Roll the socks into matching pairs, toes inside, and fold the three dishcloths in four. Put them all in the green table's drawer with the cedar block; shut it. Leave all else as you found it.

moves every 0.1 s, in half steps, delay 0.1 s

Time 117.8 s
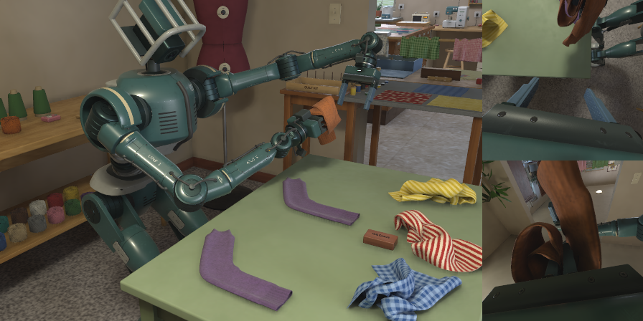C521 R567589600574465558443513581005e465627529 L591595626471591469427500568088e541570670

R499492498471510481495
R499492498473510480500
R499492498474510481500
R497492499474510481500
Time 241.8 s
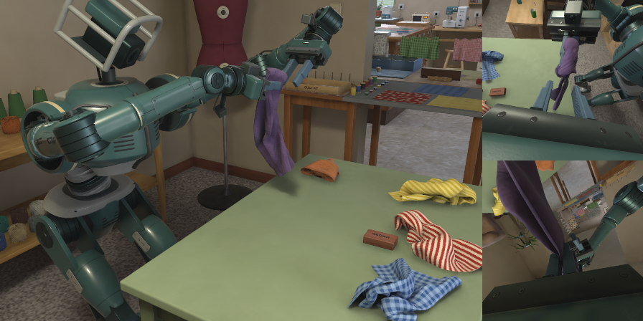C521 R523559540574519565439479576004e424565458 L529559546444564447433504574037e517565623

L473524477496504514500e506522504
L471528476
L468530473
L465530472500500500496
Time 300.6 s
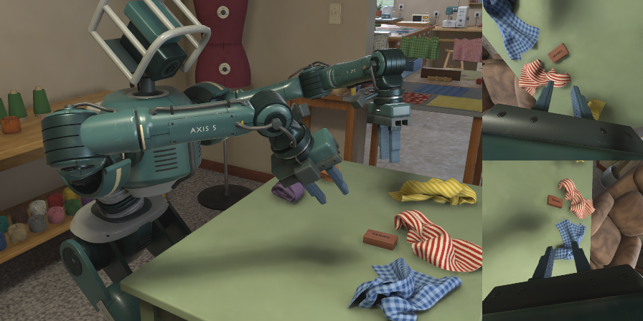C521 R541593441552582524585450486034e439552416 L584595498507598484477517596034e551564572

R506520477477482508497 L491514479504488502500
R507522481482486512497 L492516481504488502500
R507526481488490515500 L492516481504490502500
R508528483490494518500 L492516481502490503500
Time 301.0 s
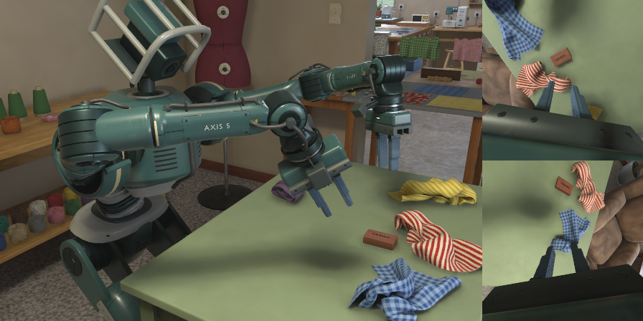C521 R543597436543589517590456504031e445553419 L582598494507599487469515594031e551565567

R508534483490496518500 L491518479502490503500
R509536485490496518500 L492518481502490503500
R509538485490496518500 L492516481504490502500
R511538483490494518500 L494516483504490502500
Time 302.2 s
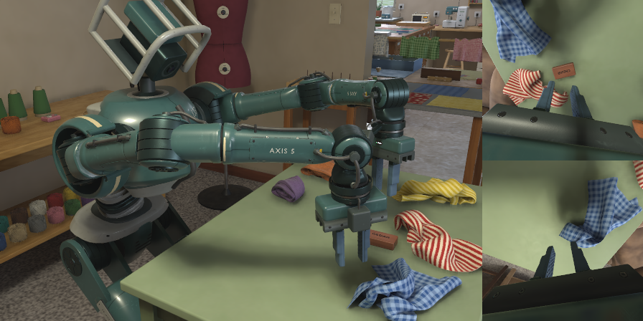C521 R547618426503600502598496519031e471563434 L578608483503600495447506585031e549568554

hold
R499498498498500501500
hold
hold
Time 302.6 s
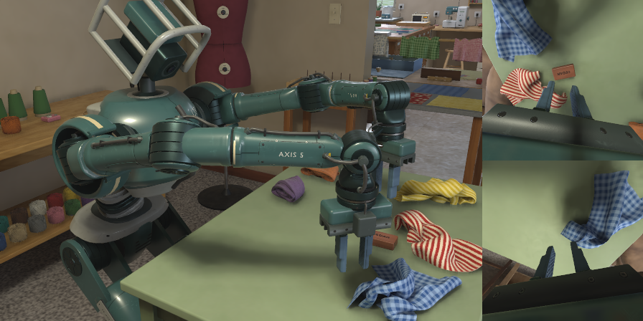C521 R547619426500600500598500521031e472563435 L578608483502600496446505584031e549568554

R496512498501500497500
R492526498501500494500
R488536496
R487538494501500494500
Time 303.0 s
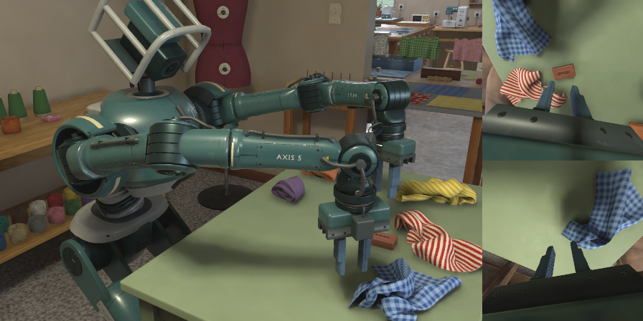C521 R546623426502600501598498521031e469564432 L578608483502600496446505584031e549568554

R490540495
R491538497502502496500e487504484
R500532500e497508495
R506524501e503510501
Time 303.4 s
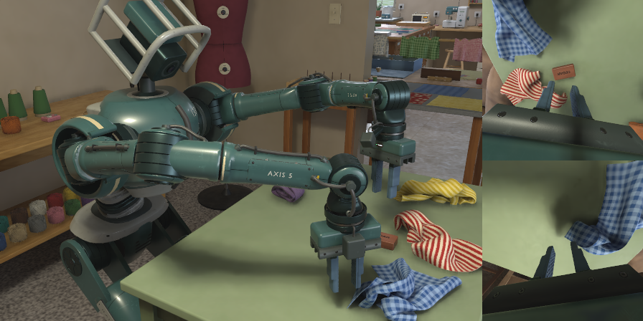C521 R544631425505600501598495520031e467565428 L578608483502600496446505584031e549568554

R508524502
R510522501
R511524502
R511524502
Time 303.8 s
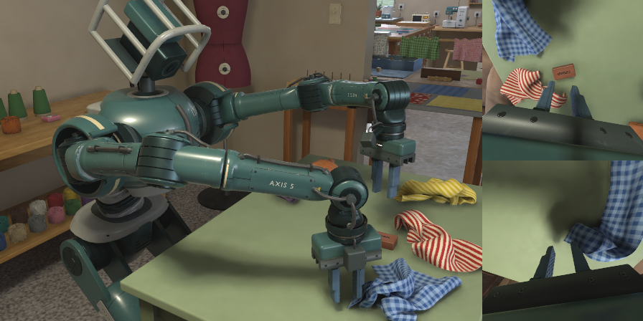C521 R546636425505600502598495520031e469569429 L578608483502600496446505584031e549568554

R507522503
R506518501
R504510499499500498500
hold
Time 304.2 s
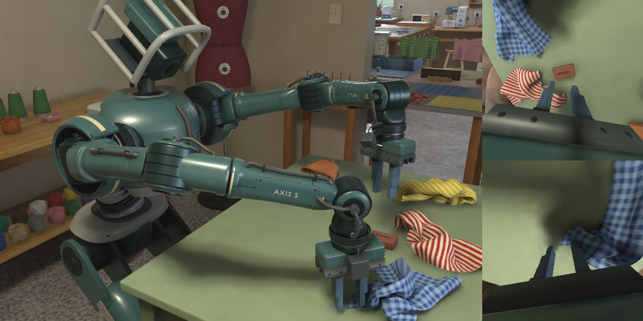C521 R547640426505600502598495520031e470571430 L578608483502600496446505584031e549568554

hold
R500500507
R502502513
R502506511
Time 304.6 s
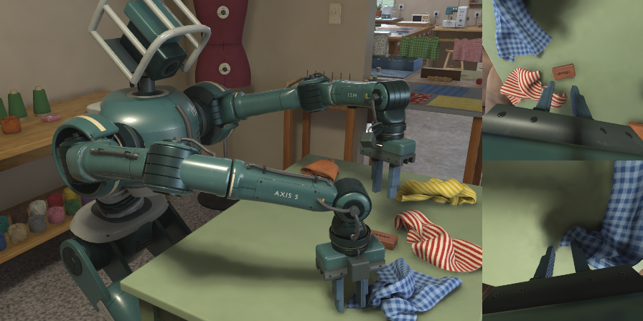C521 R547640426505600501598494520031e470571430 L578608483502600496446505584031e549568554

R501510504
hold
R500504500
R500504500501500502469
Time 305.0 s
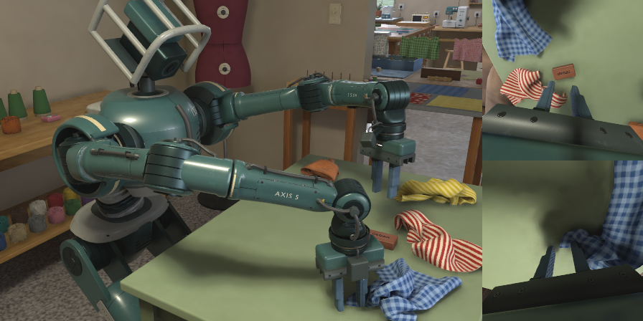C521 R548641427506600501598494520031e471572430 L578608483502600496446505584031e549568554

hold
R500504500500500500500
hold
hold
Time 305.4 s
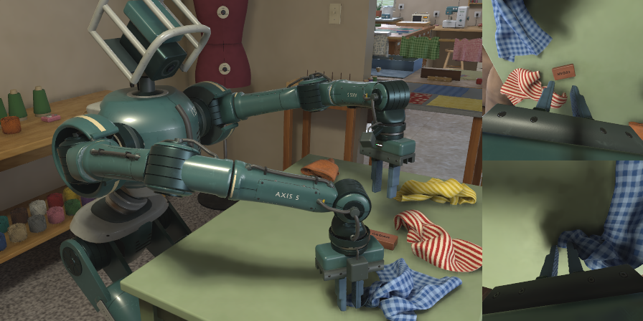C521 R547642427505600501598495520008e471572430 L578608483502600496446505584031e549568554

hold
hold
hold
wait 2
R497490499498486501500
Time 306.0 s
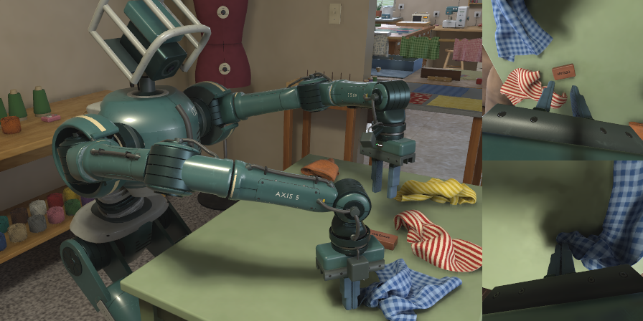C521 R548642427505600501598494520001e471572430 L578608483502600496446505584031e549568554

R492476498496474501500
R491462497494468499500
R489458498497468499500
R491460497497468499500e489474498
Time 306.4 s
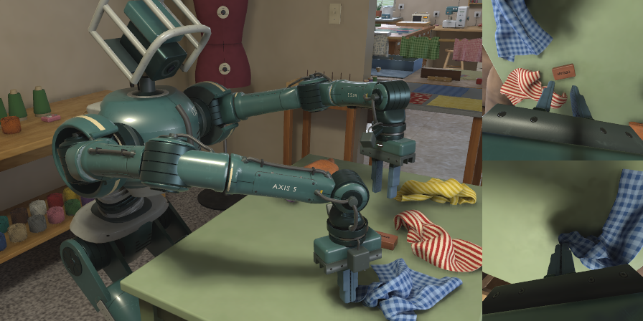C521 R546635427505600500591495540001e468568429 L578608483502600496446505584031e549568554

R492468498496470501500
R494482499497482499500
R498494501
hold
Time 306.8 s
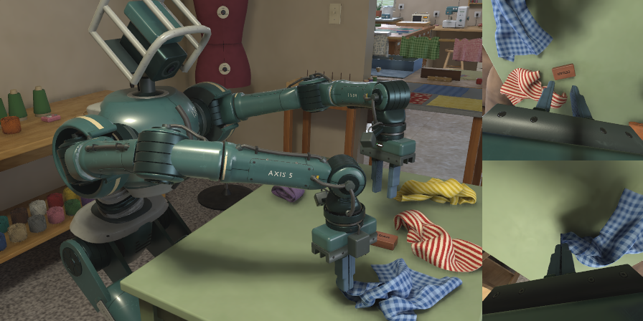C521 R545631427506600499585496553001e467565429 L578608483502600496446505584031e549568554

hold
R499498498498484501500 L498502497500498500500
R498496497498468501500 L497504495
R498494497497460499500 L497504492
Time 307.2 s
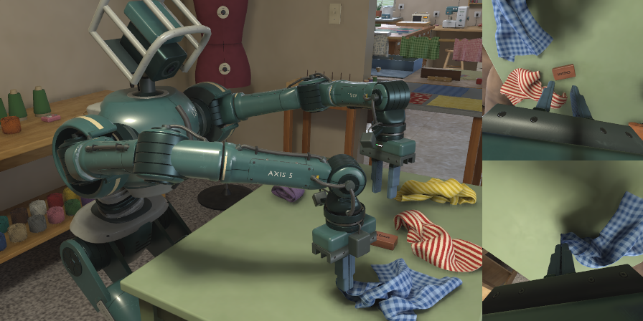C521 R545630426505600499579497562001e467566429 L577608482502600496445505584031e548568553

R498494497497460499500 L496504491500498500497
R496494498496460501500 L495504489
R495494496496462501500 L493506490
R495494496497462499500e495494496 L495506489
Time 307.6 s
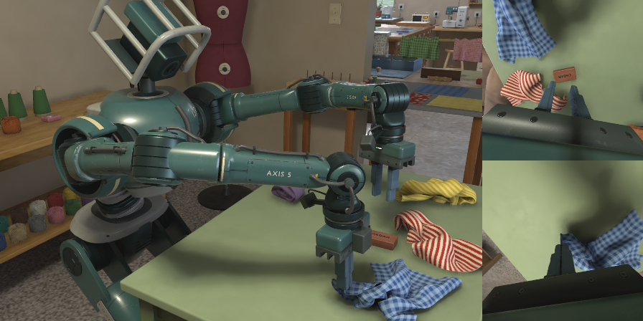C521 R544629426505600498558498582001e466566427 L577609480502600496445505583028e548569551

R495492496498462501500 L495508489500498500500
R495490496498460501500 L494508487
R495492496497460499500 L494508487500498500500
R494492494497462499500 L494506487
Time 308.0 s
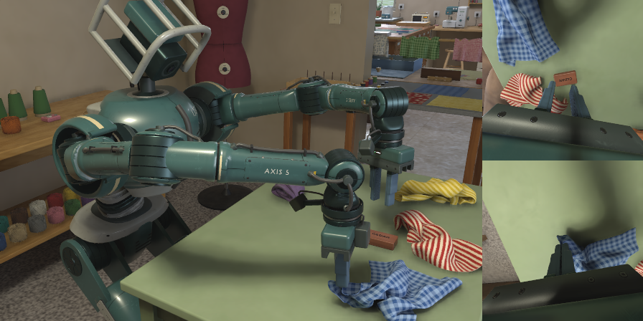C521 R543627425505600499532499595001e465565427 L575611478502600496444505582028e547569549

R495492496497462499500 L496508486500498500500
R495490496497460499500 L495510484
R494490494496460501500e499494498 L494512483
R494490494496462501500e497492499 L492516481
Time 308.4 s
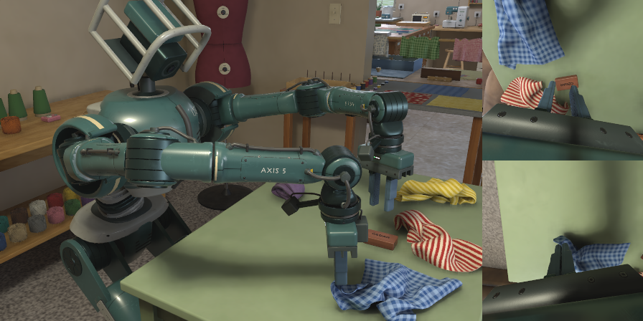C521 R542625424505600499504501600001e463565425 L574613475502600496443505582028e546570546

R495490496497462499500e496494498 L494520480500498500500
R494492494498462501500 L493522478
R494492494498460501500 L492522477
R495492496497460499500 L494524476
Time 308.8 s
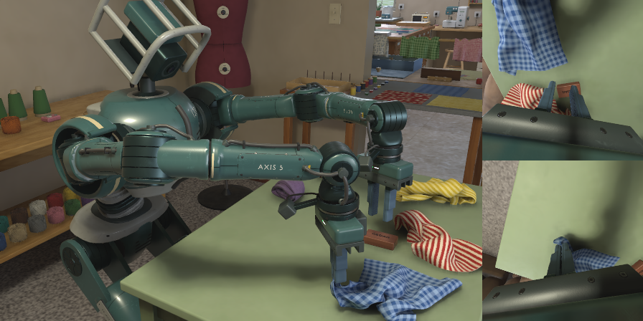C521 R541623423505600499476502597001e462565425 L573617470502600496442505581028e544572542

R497492495497462499500 L494524476500498500500
R497492495497462499500 L493526474
R495492496497462499500 L494526476
R495492496496460501500e494494499 L494526476499498498500
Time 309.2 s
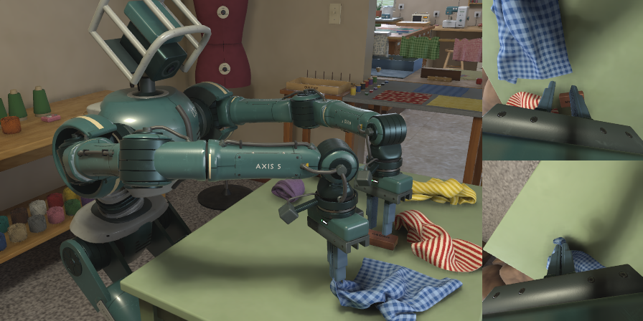C521 R540622422505600499450504586001e461565424 L571623465502600496441504581028e541575536

R495492496497462502500e498494501 L495522477
R496492498498462501500e497496499 L494522480
R496494498497460499500 L494520480
R498496497497460499500 L495518482
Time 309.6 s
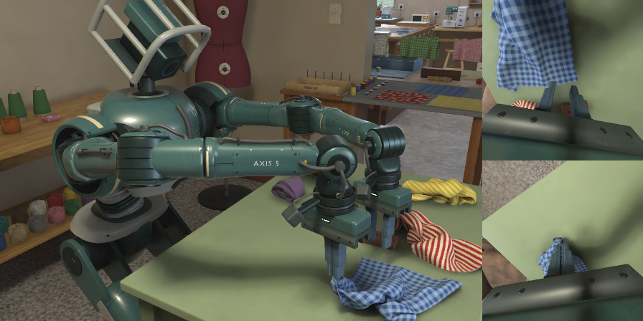C521 R539620421505600499427504568001e460564423 L570627460503600496441505580028e538578531

R499496498497464499500 L496514486500498500500
R499498498498478501500 L497508492
hold
L500500500
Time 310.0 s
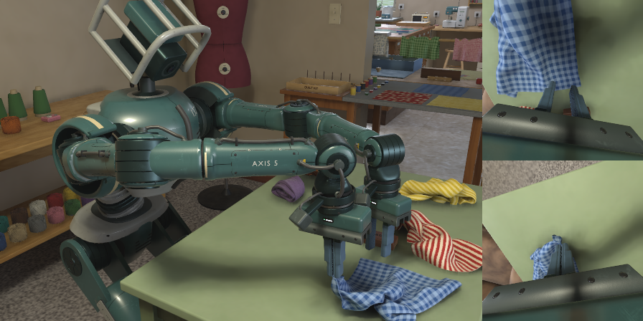C521 R539619421505600499416505555001e460565423 L570629458503600496440505580028e536579529

hold
hold
L495504508500490500500
L491510515500480500500
L490514521500474500500
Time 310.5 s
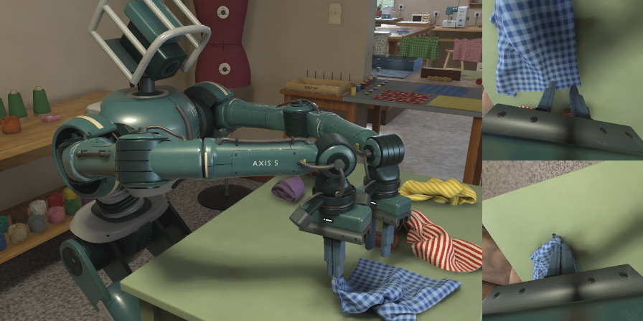C521 R539619421505600499417505555001e461565423 L569630459503600496436505577028e539579532

L487514520500474500500
L487516520500474500500
L488518518500478500500
L490520514501486502500
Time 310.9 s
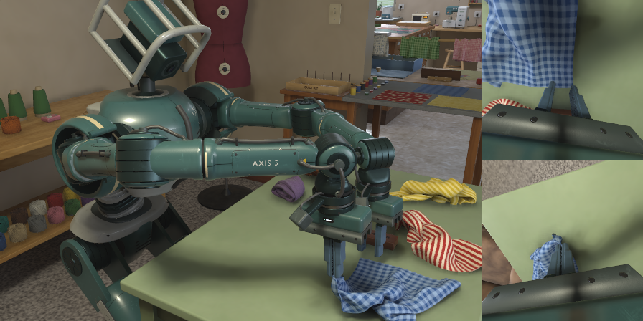C521 R539619421505600499417505555001e461565423 L566633463504600496423506564028e543580538

L492522510
L494524506
L496524505
L499518503
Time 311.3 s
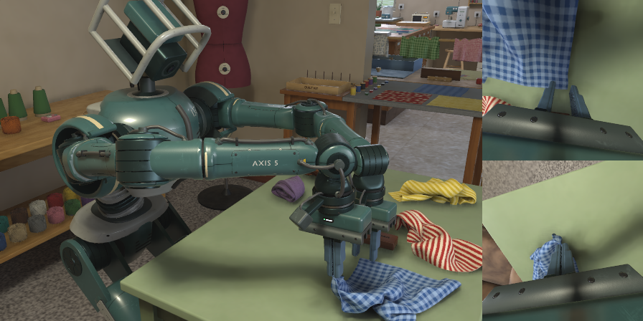C521 R539619421505600499417505555001e461565423 L565638465504600497420505560028e545582540

L500510500
L500506500
L500506500500500500472
hold
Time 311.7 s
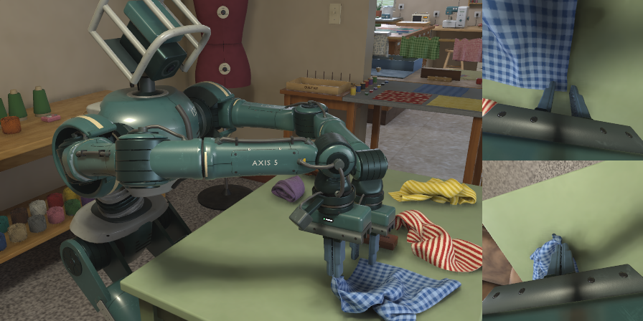C521 R539619421505600499417505555001e461565423 L565639466504600497420505560028e545583540

hold
hold
hold
hold
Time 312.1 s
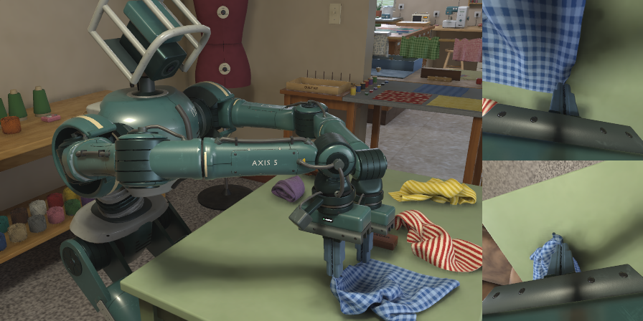C521 R539619421505600499417505555001e461565423 L565639465504600496420505560002e545582540

hold
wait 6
R495494496497500495500 L497488499498498497500
R490486492493500493500 L496468498496496493500
R485480488492500491500 L494444494493494490500
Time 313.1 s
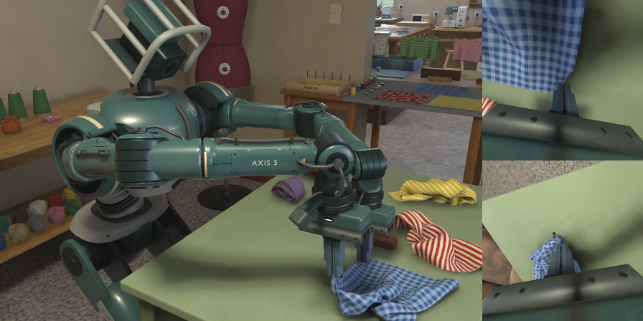C521 R538619420507600497417507555001e458564422 L564638465505600495420507559001e545581541

R483476489495500492500 L494432494493494490500
R481474486495500492500 L494428494493494490500
R481470489492500491500 L491428494495494492500
R479462490492500491500e466474491 L488424496495496492500
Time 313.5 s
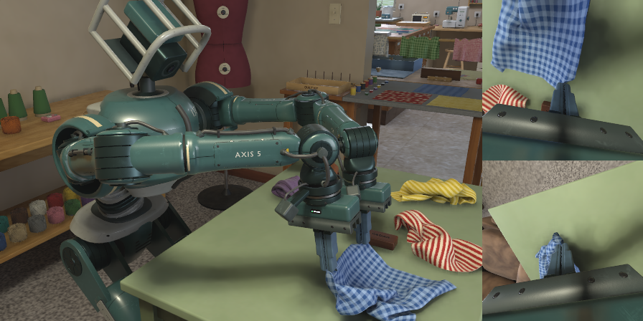C521 R534614418513599492418515554001e451561418 L563624464513599491418516555001e545573543

R478456493495500492500 L485422495495498492500e492452505
R477448494496500493500 L483418496495500492500
R474442493496500493500 L482416498496500493500
R472434497496498493500 L480416499496500493500
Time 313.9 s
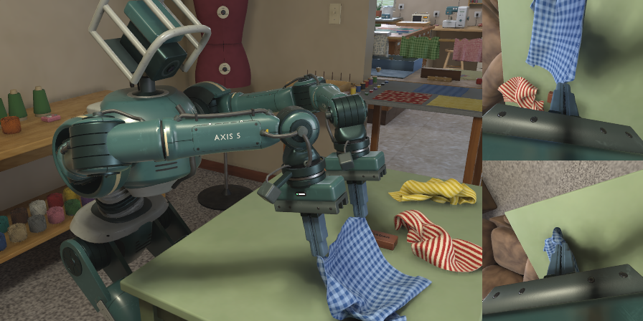C521 R530603416519597488419523554001e443555417 L560607463519597487419523553001e543563545

R472430497495498492500 L478414500495500492500
R470430498495500492500 L478414500495500492500
R472432501496500493500e467472505 L477420501496500493500
R472434501 L477424501497500495500
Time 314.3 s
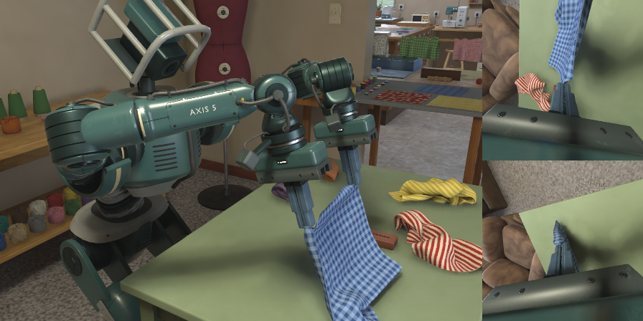C521 R524589415525596484420530552001e435550416 L555589463524596484420529552001e540554545

R470432505 L473424503
R468432506 L472424504
R468430506 L468426506
R468432506 L469430508
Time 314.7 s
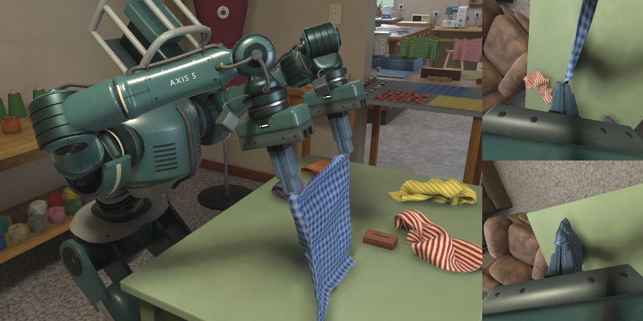C521 R518575416526595484420530552001e432545418 L549573464526595483420531552001e534546544

R471436507e485472514 L471436507
R476444506 L476444506
R480454506497500499500 L480454506
R489474505 L488472503
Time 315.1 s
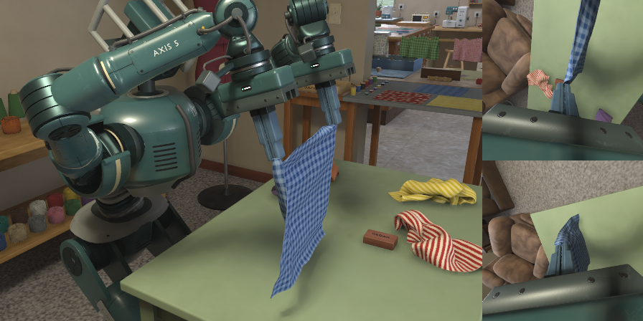C521 R512562418526595484420530552001e429541421 L543560466526595483420531552001e529541542

hold
hold
hold
hold
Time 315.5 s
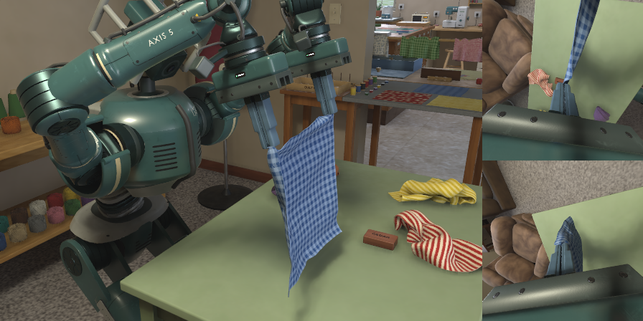C521 R511559418526595483420531552001e429540421 L542557466526595483420531552001e528540542

hold
hold
hold
hold
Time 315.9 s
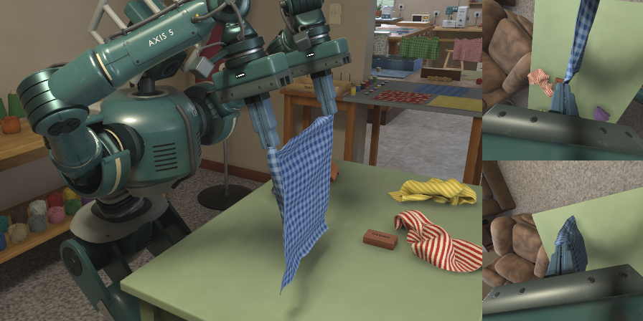C521 R511560418526595483420531552001e429540421 L542557466526595483420531552001e528540542

hold
hold
hold
hold
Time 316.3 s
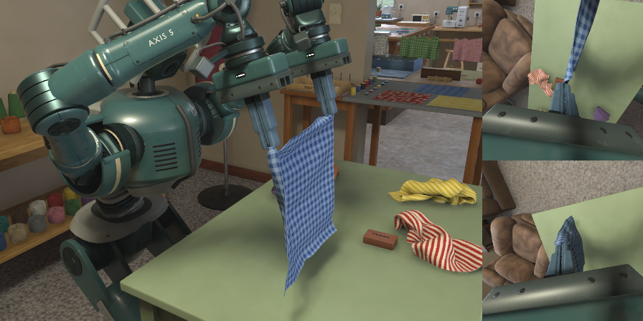C521 R511560418526595483420531552001e429540421 L542557466526595483420531552001e528540542

hold
hold
hold
hold
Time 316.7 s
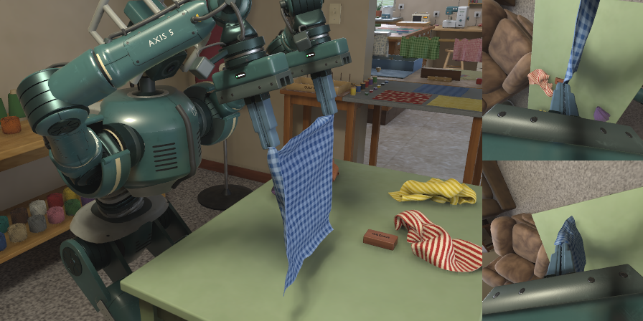C521 R511560418526595483420531552001e429540421 L542557466526595483420531552001e528540542

hold
hold
hold
hold
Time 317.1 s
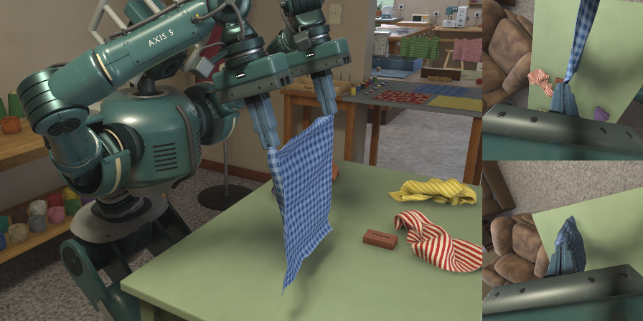C521 R511560418526595483420531552001e429540421 L542557466526595483420531552001e528540542

hold
hold
hold
hold
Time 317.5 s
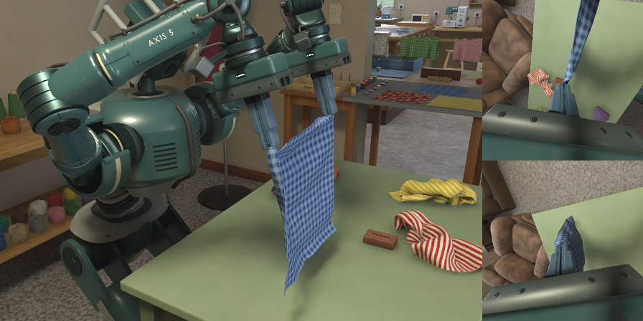C521 R511560418526595483420531552001e429540421 L542557466526595483420531552001e528540542

hold
hold
hold
hold
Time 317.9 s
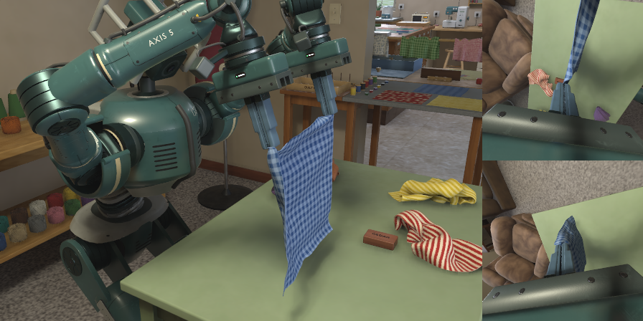C521 R511560418526595483420531552001e429540421 L542557466526595483420531552001e528540542

R483504506 L483504506
R464508514501500502500 L467508515e503486522
R448512519 L451510520501500502500e500480529
R443514523 L444514524e501484528
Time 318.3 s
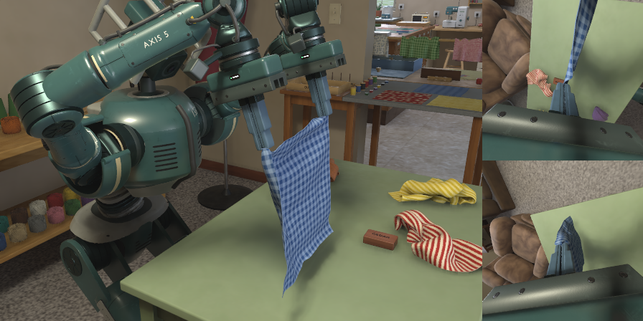C521 R506561420525595483420530552001e423542419 L538559468526595483421531552001e529538546

R440516525501500502500 L441516526
R436516527 L439516528
R439516528e450512492 L440514529501500502500
R442518528501500502500e453510494 L443516530
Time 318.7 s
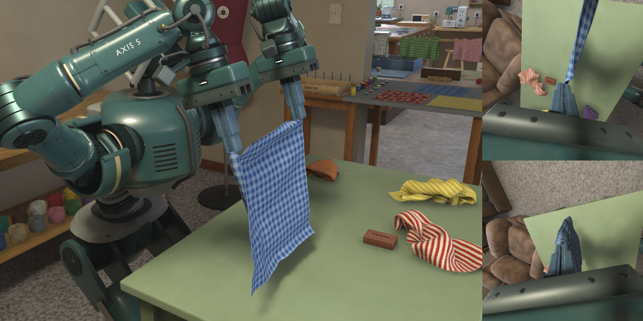C521 R493564425525595483420530552001e412545416 L525562473525595483420530552001e530536551

R447516532502500503500 L447516532
R448516534 L448514534502500503500
R446516535502498503500 L446514535
R443516537 L444514539
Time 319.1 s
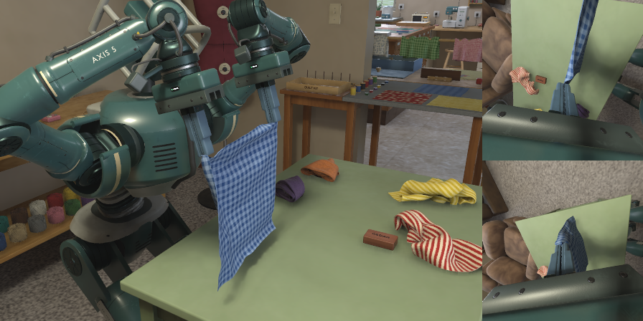C521 R482567432524596484420529553001e405548415 L514565480523596484420528553001e531535555

R441514538502500503500 L441514538501500502500
R443514537502500503500e463510502 L443514537502500503500
R446516535502500503500 L446514535
R450516533 L451514534504500502500
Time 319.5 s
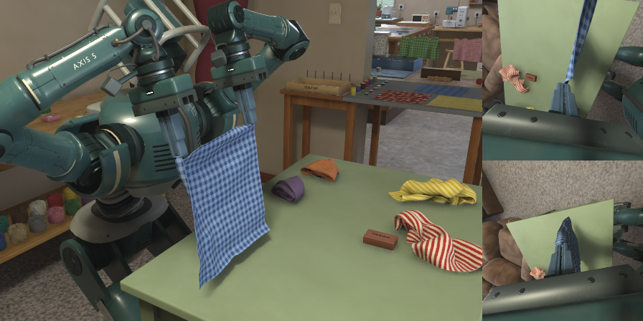C521 R470570440523596485419527553001e397551415 L502569488522596485420527553001e530533557

R456516528502500503500 L457514530
R465516523 L465516523502500503500
R475516516502500503500 L475516516
R483516511 L483518511
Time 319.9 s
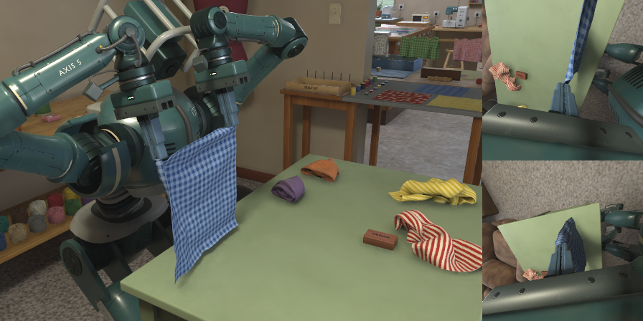C521 R461574445521597486419525553001e393554415 L493572494521597486419525553001e530532558

R496518505 L495518503501500502500
R505518497 L503518498
R512518492 L512518492
R515520490 L517520489
